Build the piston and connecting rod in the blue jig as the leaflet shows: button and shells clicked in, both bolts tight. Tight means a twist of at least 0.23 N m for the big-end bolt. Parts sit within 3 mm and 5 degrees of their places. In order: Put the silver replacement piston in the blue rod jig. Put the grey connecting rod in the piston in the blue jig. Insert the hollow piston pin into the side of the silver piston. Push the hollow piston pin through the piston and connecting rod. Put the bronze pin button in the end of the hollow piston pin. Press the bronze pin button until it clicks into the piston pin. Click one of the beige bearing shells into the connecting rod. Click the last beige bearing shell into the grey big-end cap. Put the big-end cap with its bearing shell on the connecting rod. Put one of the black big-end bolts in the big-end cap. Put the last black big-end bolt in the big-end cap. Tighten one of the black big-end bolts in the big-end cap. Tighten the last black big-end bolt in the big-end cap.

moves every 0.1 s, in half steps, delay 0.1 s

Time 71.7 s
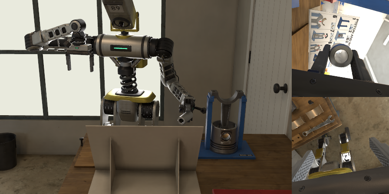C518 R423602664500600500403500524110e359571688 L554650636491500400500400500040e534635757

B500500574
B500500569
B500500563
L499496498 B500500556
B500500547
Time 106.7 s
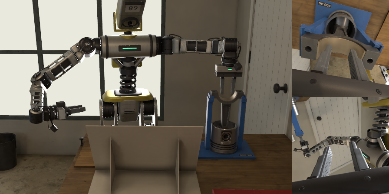C518 R428641637586505551449511585033e367618677 L592617620500600500400500501034e596577690

R529546515438464541500 L500468500
R530548511430460545500 L500480500
R529548506429460546500
R527546503429462546500
R527544500429462546500
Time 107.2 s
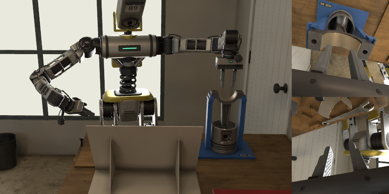C518 R436653640554564554418526551033e368614671 L592609620500600500400500501034e595574689

R526540499430462545500
R524538495432464544500
R522540494441468536500
R518540493456476528500
R509538495476488515500
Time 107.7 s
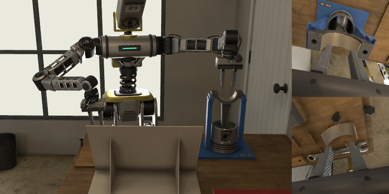C518 R443664639507599511400506506033e374615665 L592609620500600500400500501034e595574689

R502532499491496505500
R498520501
hold
hold
hold
R498504501
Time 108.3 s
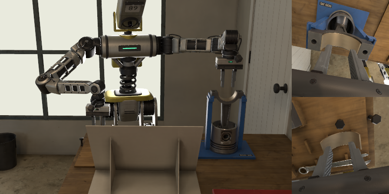C518 R444671639499600500400499500033e377618664 L592609620500600500400500501034e595574689

R498512504500502500500
R498522504
R498528504
R500526503
R501518502
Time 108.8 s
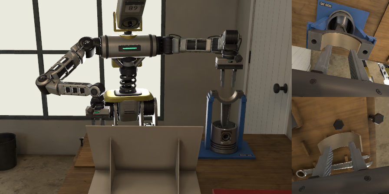C518 R444675640499600500400499501033e377619666 L592609620500600500400500501034e596574689

R500510500
hold
hold
hold
R500500500500502500527
hold
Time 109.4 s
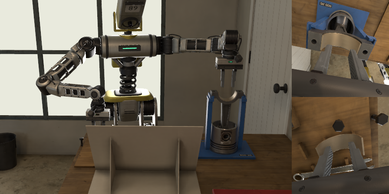C518 R444678640499600500400499501033e377620666 L592609620500600500400500501034e596574689

hold
hold
hold
hold
R500488500
R502474499
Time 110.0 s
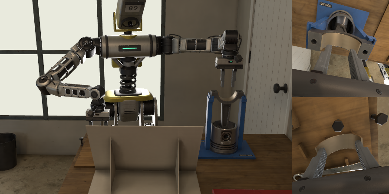C518 R444677640499600500400499502057e377620666 L592609620500600500400500501034e595574689

R503450497
R512432495502498499500
R537428481502498496500
R566436463501500492500
R587452445501500492500
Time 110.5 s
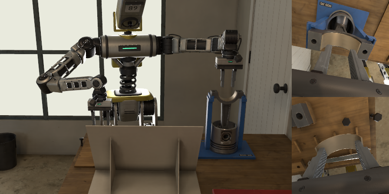C518 R450662637502600501400502501057e379617661 L592609620500600500400500501034e595574689

R598470433
R598486436500500503500e606484439
R592496444499500508500e601470446
R571506457
R546514471498500504500
